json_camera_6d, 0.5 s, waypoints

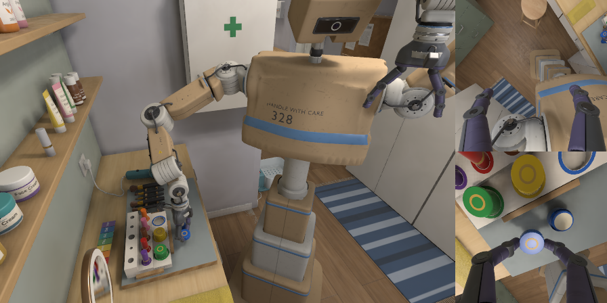R -163 310 932, 0 85 53, 21 -52 83, 35, tips 0 -25 145, 0 27 146. L 419 -107 594, 0 84 54, -93 -20 32, 126, tips 0 75 146, 0 -74 147. Base. Camera 1620, -1 -84 -54
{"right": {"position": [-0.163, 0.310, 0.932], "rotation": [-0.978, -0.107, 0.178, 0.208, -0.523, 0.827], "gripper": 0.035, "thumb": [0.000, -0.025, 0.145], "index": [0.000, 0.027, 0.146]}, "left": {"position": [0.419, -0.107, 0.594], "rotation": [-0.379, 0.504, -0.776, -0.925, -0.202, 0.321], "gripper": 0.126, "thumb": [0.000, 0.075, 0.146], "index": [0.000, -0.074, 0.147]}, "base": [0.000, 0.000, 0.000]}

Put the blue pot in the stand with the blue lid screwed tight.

{"right": {"position": [-0.178, 0.268, 0.945], "rotation": [-0.679, 0.402, -0.615, -0.735, -0.362, 0.574], "gripper": 0.020, "thumb": [0.000, 0.006, 0.131], "index": [0.000, -0.018, 0.122]}, "left": {"position": [0.419, -0.107, 0.594], "rotation": [-0.379, 0.504, -0.776, -0.925, -0.202, 0.321], "gripper": 0.126, "thumb": [0.000, 0.075, 0.146], "index": [0.000, -0.074, 0.147]}, "base": [0.000, 0.000, 0.000]}
